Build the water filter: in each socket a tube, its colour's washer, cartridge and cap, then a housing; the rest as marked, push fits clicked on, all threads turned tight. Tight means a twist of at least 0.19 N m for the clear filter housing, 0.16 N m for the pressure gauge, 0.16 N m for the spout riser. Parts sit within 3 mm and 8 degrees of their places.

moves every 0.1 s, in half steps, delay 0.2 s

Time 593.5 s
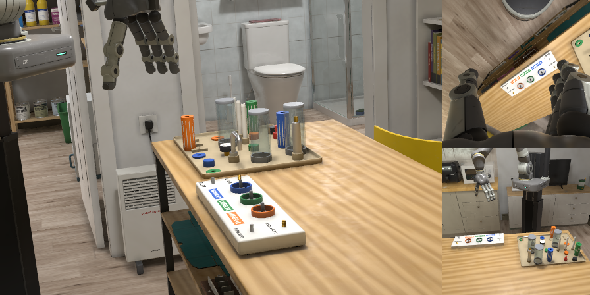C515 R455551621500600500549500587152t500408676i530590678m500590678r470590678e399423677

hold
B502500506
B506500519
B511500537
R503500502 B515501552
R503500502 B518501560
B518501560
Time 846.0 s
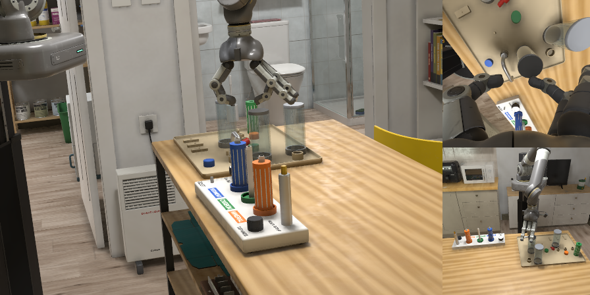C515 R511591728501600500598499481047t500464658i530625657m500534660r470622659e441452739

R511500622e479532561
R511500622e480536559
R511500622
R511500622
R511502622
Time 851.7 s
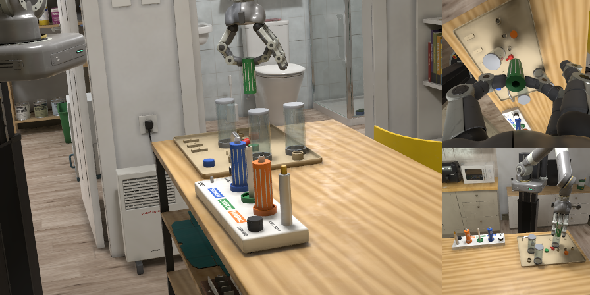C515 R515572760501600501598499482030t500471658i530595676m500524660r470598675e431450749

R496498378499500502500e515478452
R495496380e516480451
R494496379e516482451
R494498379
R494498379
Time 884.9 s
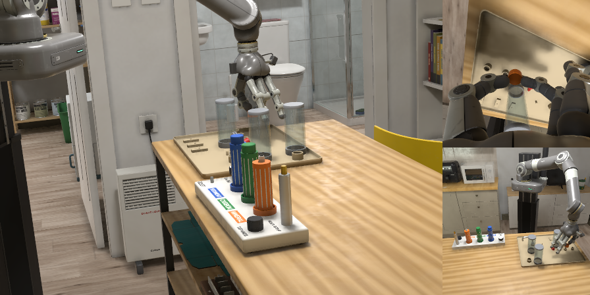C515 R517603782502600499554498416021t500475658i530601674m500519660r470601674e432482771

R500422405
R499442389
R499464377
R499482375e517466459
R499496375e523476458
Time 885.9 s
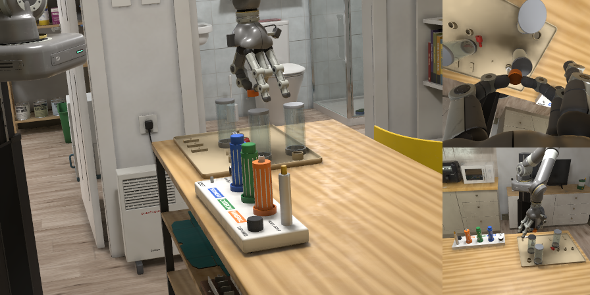C515 R516584720501600499553499415020t500475658i530601674m500519660r470601674e440456746

R499504375e536494442
R500504373498502499500e535498439
R500502373e533502435
R497502374e532504433
R497502374e533508431
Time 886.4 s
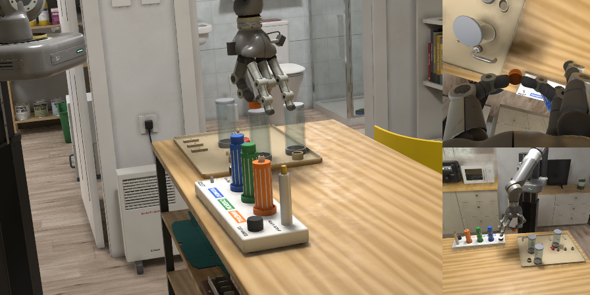C515 R516585685501600499553498415020t500475658i530601674m500519660r470601674e450455729

R499502375e533512428
R499502375e529514426
R499502375t500503499m500495498e528518425
R499502375e525522421
R499502375e522524419
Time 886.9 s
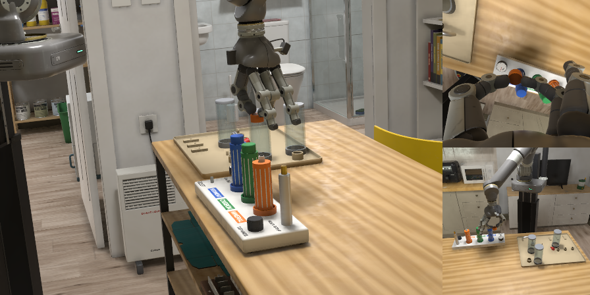C515 R516585650501600499553498415020t500475658i530601674m500519660r470601674e458459708

R498502372e520528418
R499502375e516532417
R499502382e512534419
R498500391e508534426
R500492416498502499500
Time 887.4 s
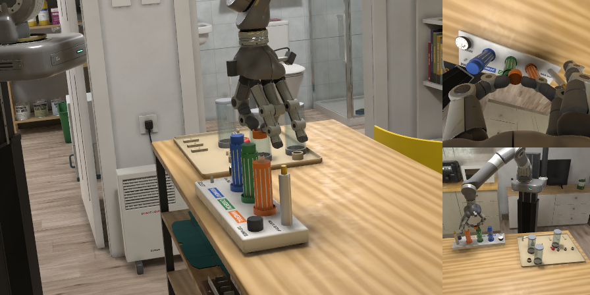C515 R515586616501600499553499415020t500475658i530601674m500519660r470600674e464467685

R498486444
R500492474
R499504494
R500510500
R502510501
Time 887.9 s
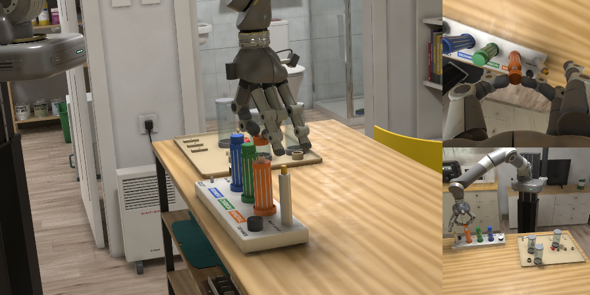C515 R515585602501600498552498415020t500475658i530601674m500519660r470601674e464471676

R500506500
hold
hold
hold
R499512502499500502500
R499524502495500504500
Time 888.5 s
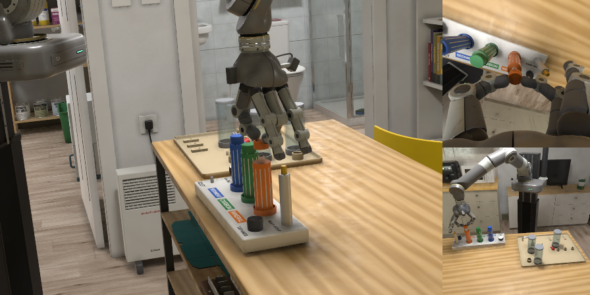C515 R515586602501600498552498415020t500475658i530601674m500519660r470601674e464472676

R501528503
R501524503499500502500
R498522499
R498520499
hold
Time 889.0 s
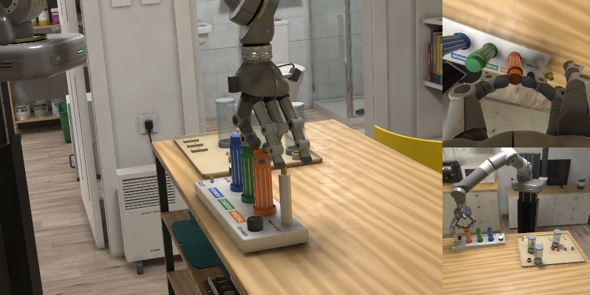C515 R515592602499600496552497415020t500475658i530601674m500519660r470600674e466476676

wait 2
Rt500502499m500496498
Rt500501500m500498500
Rt500499500m500501500
R500504500t500498500m500502500
Rt500496500m500504500
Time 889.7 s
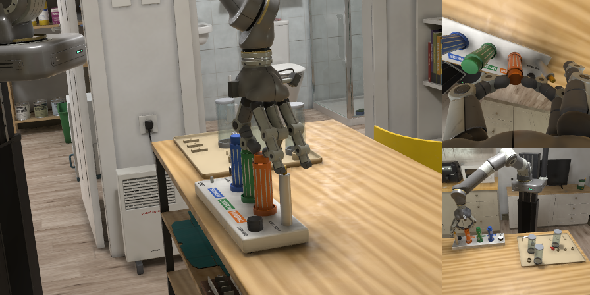C515 R515593602499600496552497415021t500475657i530601674m500519660r470600674e466476676

Rt500495500m500505500
Rt500491500i500512493m500510500r500512493
Rt500495500i500516490m500508500r500516490
Ri500515490r500518487
Rt500500501i500511492
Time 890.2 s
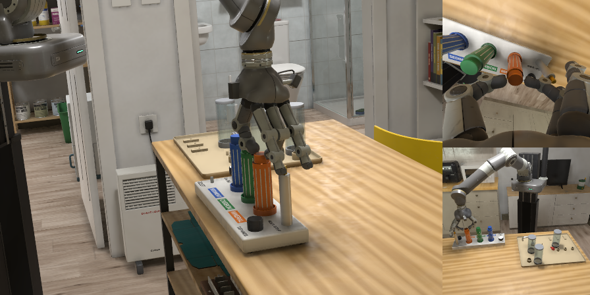C515 R515594602499600496552497415038t500468657i530610668m500529660r470610669e466477676

R500494500i500509493r500509493
R500474500i500506494
R499454502i500504496m500499500r500503497
R499446502r500501499
R500452500
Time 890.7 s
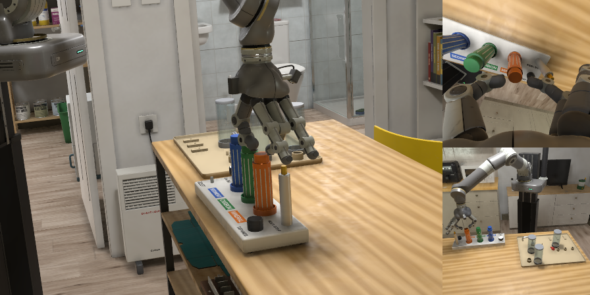C515 R515589602499600496552497415040t500468658i530623658m500531660r470624658e465473677

R500472500
hold
R500500500
hold
Rm500501501
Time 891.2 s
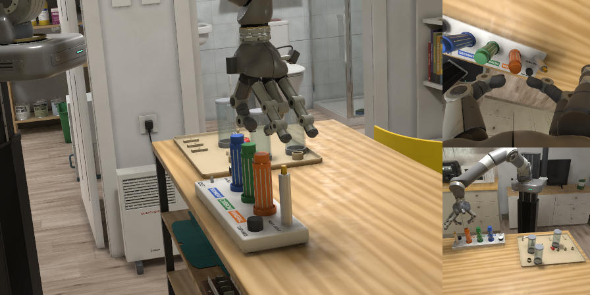C515 R515582602499600496552497415039t500468658i530624657m500530660r470624657e464470678

Rt500492508i500495504m500508508r500495504
Rt500474518i500484512m500528518r500484512
Rt500455519i500473518m500542518r500473518
Rt500454511i500472516m500544509r500472516
Rt500465501i500481510
Rt500480497m500515499
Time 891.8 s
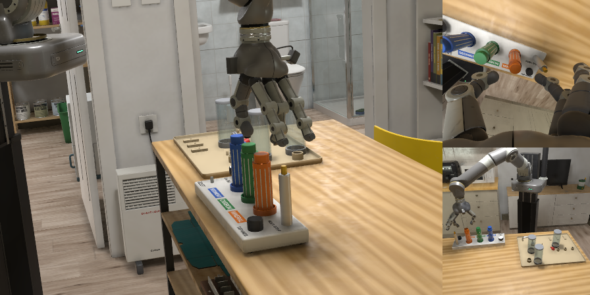C515 R515582602499600496552497415107t500435678i530605671m500566679r470605671e464470677

Rm500509499
hold
R501500503t500504499i500494500m500495499r500494500
R505500518t500511499i500488500m500488499r500487500
R509500537t500511499i500488500m500489499r500488500
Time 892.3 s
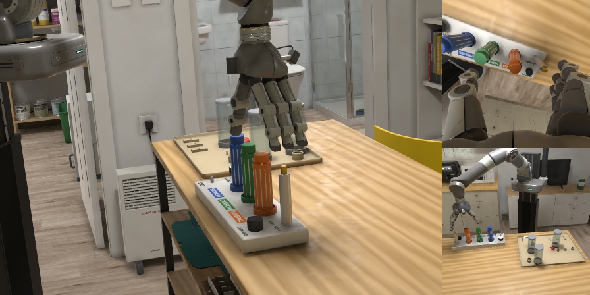C515 R515582602499600496552497415152t500408676i530591678m500590678r470591678e464470678

R513500561t500510500i500489500m500489500r500488500e504490545
R517500580500498500500t500508500i500489500m500488500r500488500e502486559
R518502596t500507500i500489500m500488500r500488500e498484565
R520502604t500506500i500489500m500488500r500488500e496484569
R522500608t500507500i500489500m500488500r500488500e494486568
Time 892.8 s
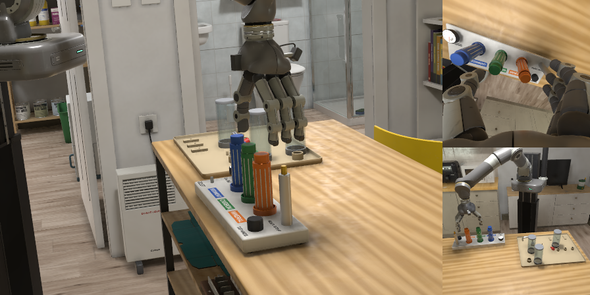C515 R518582618499600496553497415123t500424676i530571678m500570678r470570678e464466690

R522500608503498499500t500508500i500489500m500488500r500488500e492488564
R522502608t500509499i500489500m500488500r500488500
R522502605t500510499i500489500m500489500r500488500
R522502605500498500500t500510500i500490500m500495500r500495500
R522502605500496500500t500511500i500495500m500496500r500495500
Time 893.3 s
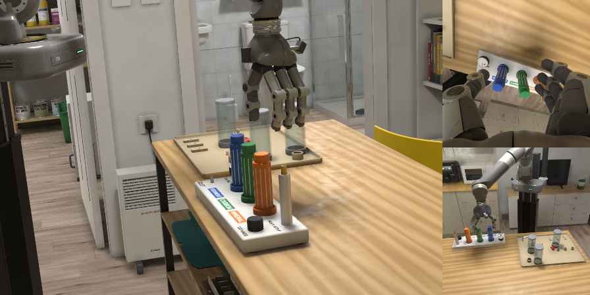C515 R524583647500600497553497416094t500434676i530554678m500552678r470552678e461463709

R524500606503496499500t500511500i500496500
R524500606t500511500r500498500e487504556
R522502605t500504500i500495500m500496500r500496500e488510559
R522502608500498500500t500516498i500489499m500489499r500490499e487510553
R524502606501498498500t500504500i500498500m500498500r500498500e487510549
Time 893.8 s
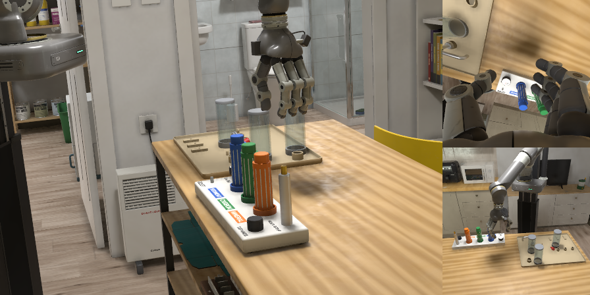C515 R530583677500600497555498417074t500449676i530546678m500546678r470546678e457464725

R522502605503498499500t500501500i500503500m500503500r500503500e488514547
R522502605
R522502605501498498500
R522500605501498498500
R520500604t500499500
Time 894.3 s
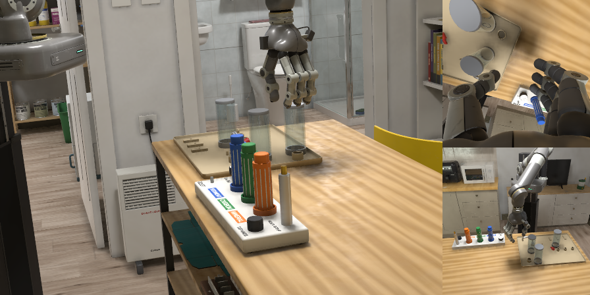C515 R537584707501600498557498418068t500454676i530544678m500545678r470544678e454468738

R521502595
R517502583502498501500
R512496563
R508492539e495512516
R504498519501500498500
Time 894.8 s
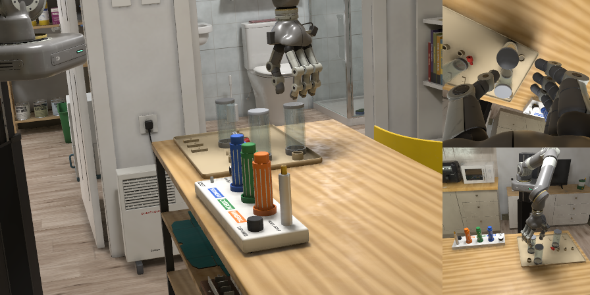C515 R542584733500600498558498418069t500453676i530545678m500545678r470545678e452474746

R501506506
hold
hold
hold
R500500500
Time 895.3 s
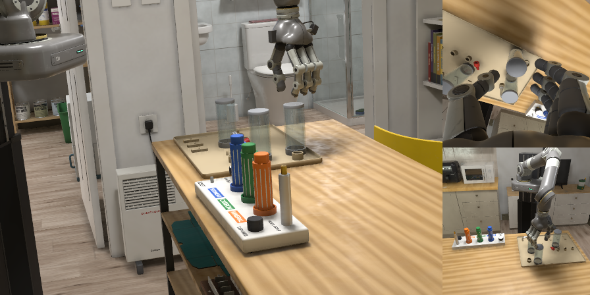C515 R543584736501600499558498418069t500453676i530545678m500545678r470545678e452475747

R500504500
R501520498
R499536497
R499546497
R501546498
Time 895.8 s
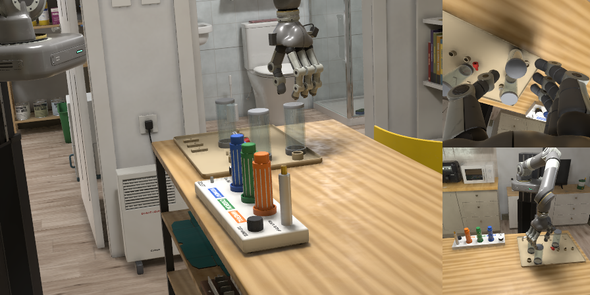C515 R543588736501600499558498418069t500453676i530545678m500545678r470545678e453477747

R500536500
R500522500
R500508500
hold
hold
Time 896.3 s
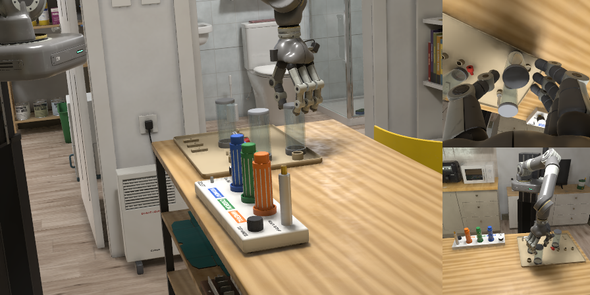C515 R543596736501600499558498418069t500453676i530545678m500545678r470545678e455482747

Rt500505500i500495500m500495500r500495500
Rt500512500i500488500m500488500r500488500
Rt500512500i500488500m500488500r500488500
Rt500512500i500488500m500488500r500488500
Rt500499500i500488500m500501500r500488500
Rt500503499i500500499m500498499r500501500
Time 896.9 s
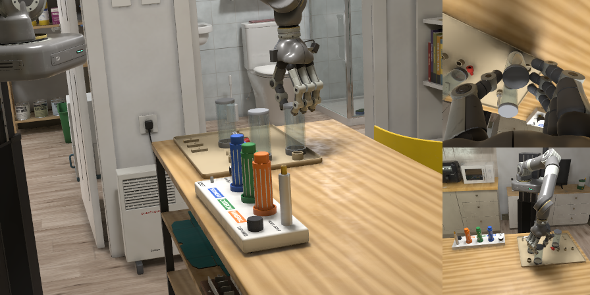C515 R543596736501600499558498418052t500461676i530534678m500537678r470534678e455482747

Rt500508498i500501499m500494498r500502499
Rt500513497i500500499m500492499r500501499
Ri500498499m500491499r500498499
Rt500512497i500496499m500488498r500496499
Rm500486498
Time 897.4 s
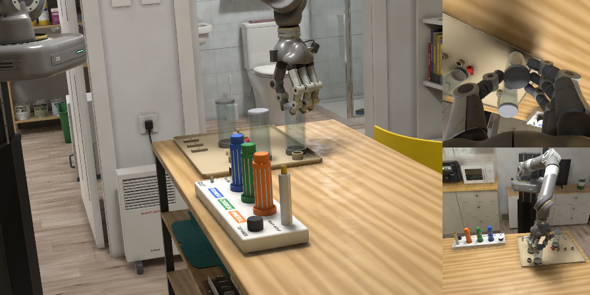C515 R543596736501600499558498418051t500465675i530529677m500538678r470530677e455482747

Rm500486497r500497500
Ri500498500m500485497
hold
R500488500
R499472497500498500500
R499448497500488500500
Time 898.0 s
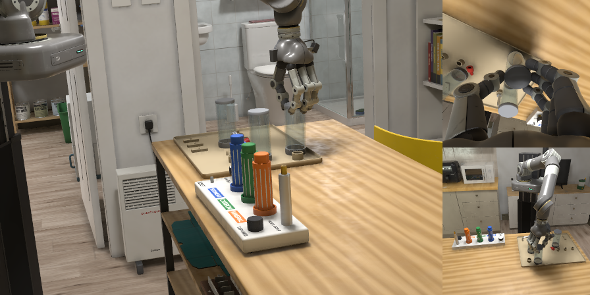C515 R543596736501600499558498418050t500466675i530526677m500539679r470526677e455481747

R497426493500476500500
R494406484500460500500
R487396472500448500500e475426472
R480396454500436500500e472420462
R472408436499428502500
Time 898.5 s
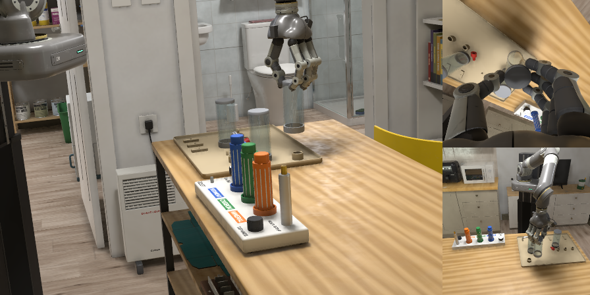C515 R542574732502600499579498439050t500466675i530526677m500539679r470526677e450466743

R467426419499422502500
R462444408499418502500
R458462403500418500500
R458478400500418500500
R458488400499416502500
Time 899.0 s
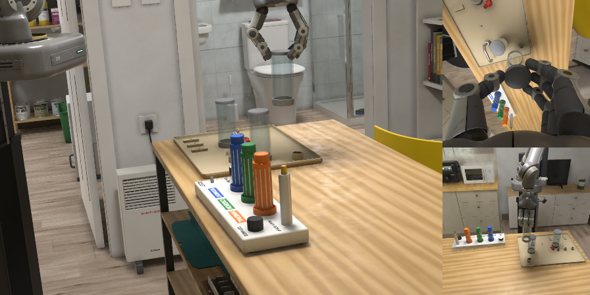C515 R532556710503600501600497509050t500466675i530526677m500539679r470526677e442445725

R458494400499416502500e486470434
R459498399500416500500e485474435
R457498398500418500500
R457498395500418500500
R455498394499420502500
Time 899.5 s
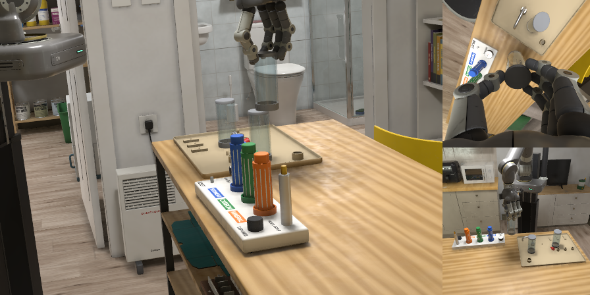C515 R520554682502600503563497578050t500466675i530526677m500539679r470526677e437435705

R453498393499426502500
R457498395500432500500
R458498400500442500500
R463496411500454500500e490498460
R473488435500470500500
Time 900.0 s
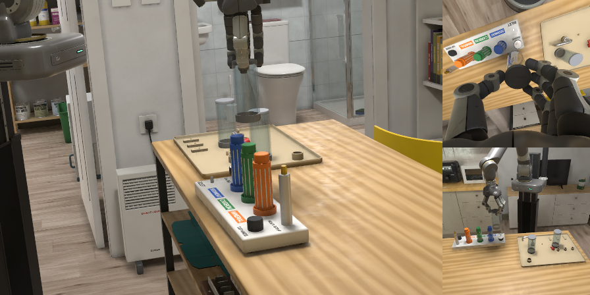C515 R508554653500600503500497600050t500466675i530526677m500539679r470526677e433432687

R482482457499482502500
R492490480
R499504494
R501512503
R499512502
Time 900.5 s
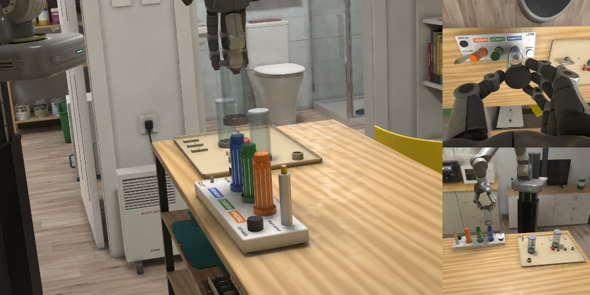C515 R504552643499600503484497599050t500466675i530526677m500539679r470526677e431432682

hold
R500500500
hold
hold
R498512499
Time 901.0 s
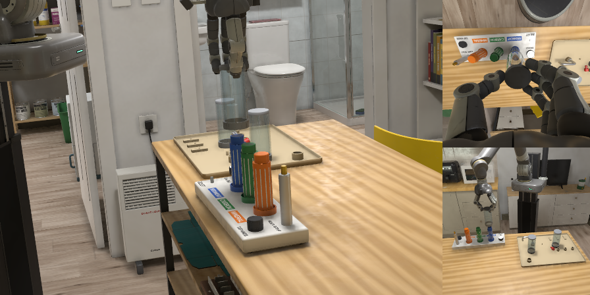C515 R504554643499600503484497599050t500466675i530526677m500539679r470526677e432432682

R499522497501500503500t500510499i500498500m500484497
R499526497
R501526498
R499530502
R499538502500500500500
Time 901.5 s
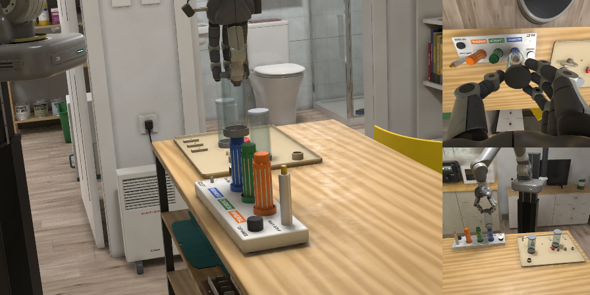C515 R504560643497600503484496599050t500465676i530525677m500539679r470526677e435435681

R500558500
R501572498
R500574500e534532491
R498564499e530530494
R499552502
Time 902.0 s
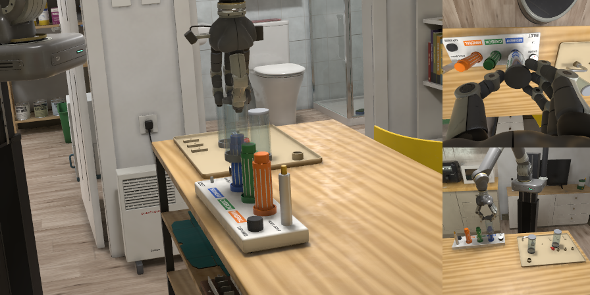C515 R504576643497600504484496599050t500465676i530525677m500538679r470526677e442441679

R500542500
R498530499
R498522499
hold
R500502500
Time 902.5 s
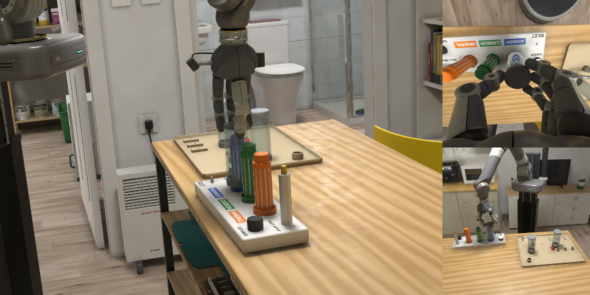C515 R504587643497600504484496599050t500466676i530525677m500539679r470526677e447447677

hold
hold
R498502499500514500500
R498504499500534500500
R497504501500558500500
R496504499502578501500e511504527
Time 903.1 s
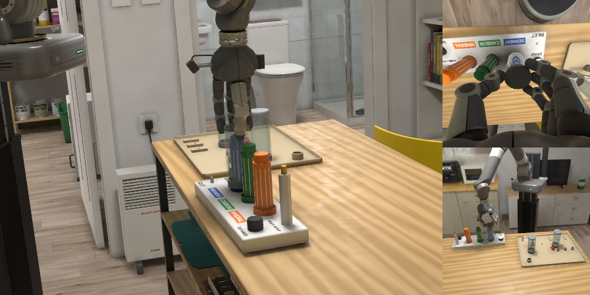C515 R504587643498600504492496600050t500466676i530525677m500539679r470526677e448447677

R494504501502594501500
R494504501500604500500
R495504504500606500500
R495504504500606500500e514510545
R495504504502608501500
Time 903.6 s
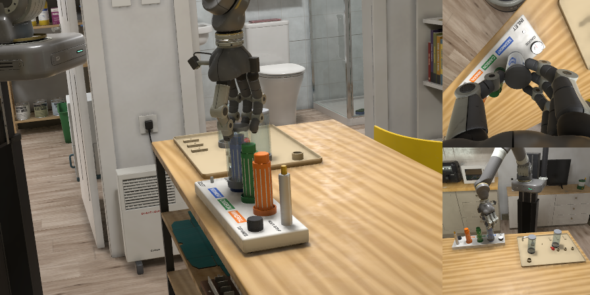C515 R503587643501600505568496574050t500466676i530525677m500539679r470526677e450448686

R497504505502608501500
R497504505500608500500e517518554
R498504506500608500500
R498504506500608500500
R501504506500608500500e520534564
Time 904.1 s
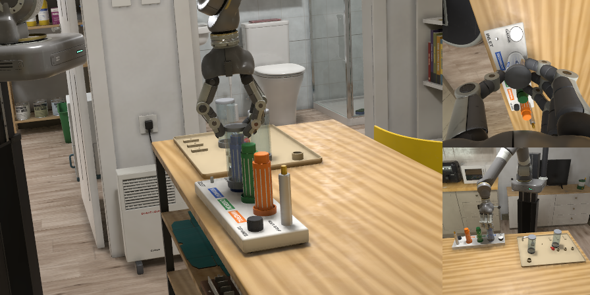C515 R502587644505600502598496481050t500466676i530525677m500539679r470526677e454451700

R501504506500608500500t500510497i500499499m500483496
R501504506500608500500
R502504504500608500500e519552558
R503504502500606500500
R503504502500606500500
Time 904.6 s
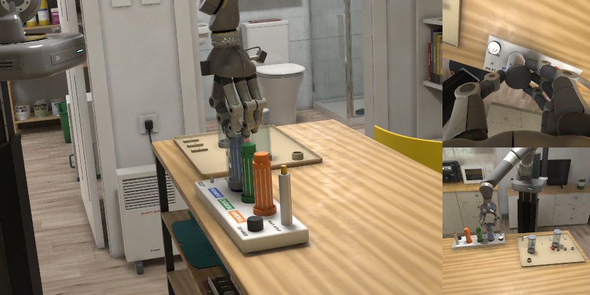C515 R503588644504600497535496406050t500466676i530525677m500539679r470526677e459462716

R503504502500608500500e520564546
R504504501500608500500
R504504501500608500500
R503504499501608498500
R504504498501606498500e514560519
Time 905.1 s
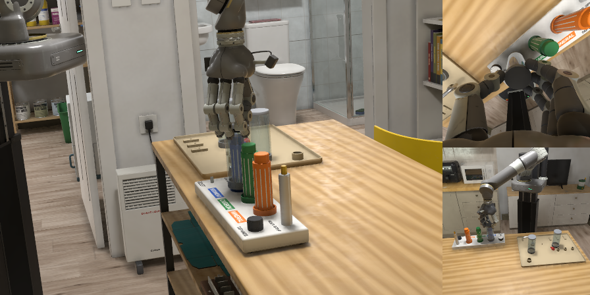C515 R504588644499600495438496421050t500466676i530525676m500539678r470526677e463478728

R502502497500598500500
R501504498502588501500t500507499m500487498
R501504498502566501500t500503500i500499500m500496500
R500502500500544500500t500499500i500501500m500501500r500501500e506532506
R500504500500524500500t500498500i500503500m500502500r500502500
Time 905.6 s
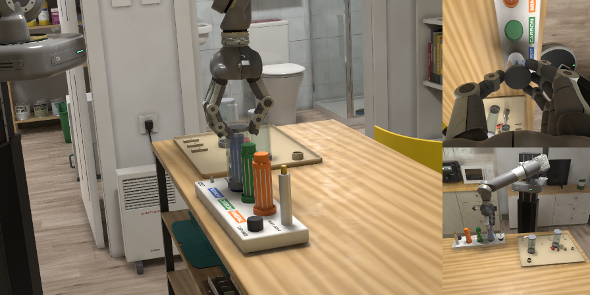C515 R504588644496600498400496500050t500466676i530525676m500539678r470526677e466490730

Rt500497500i500504500m500503500r500504500
Rt500496500i500505500m500504500r500505500
Rt500492500i500513501m500507500r500513501
Ri500512501m500504499
Ri500509501m500500499r500509501
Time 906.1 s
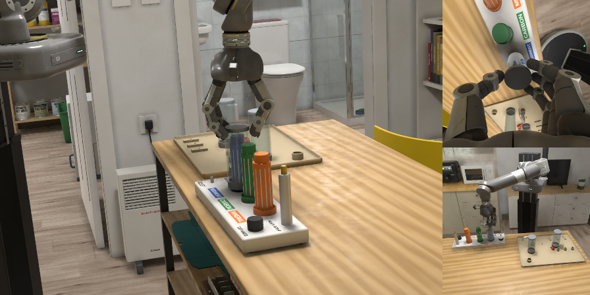C515 R504588643495600498401496515058t500462676i530530676m500543679r470531677e467493731

R500498500500498500500t500498500i500505501m500496500
R500494500501484498500
R499488502501466498500r500501500
R497486501501444498500m500499500
R497488501502424497500
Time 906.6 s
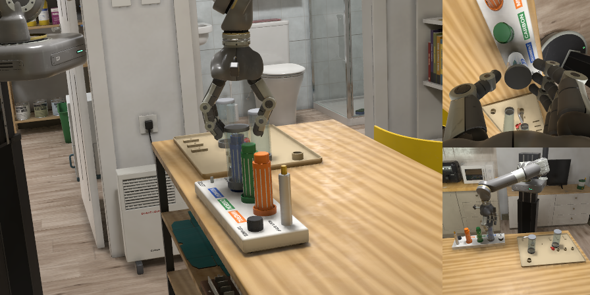C515 R505588644496600498400496506064t500456676i530542678m500543678r470541678e466490731

R497492501504408498500
R498496499503398499500
R498498499500394500500e489450473
R499498502500394500500
R501498503500394500500
